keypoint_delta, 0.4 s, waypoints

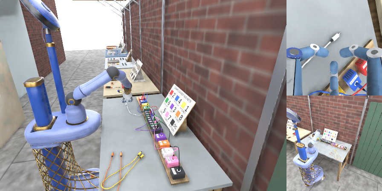R -177 702 1577, -13 82 56, 76 -29 59, 25, tips 0 -21 133, 18 10 133, -18 10 132. Base. Camera 1618, -1 38 92, 100 2 0

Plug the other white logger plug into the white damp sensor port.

R490571545497499501497500502t500500500i500500500m500500500 B500500500
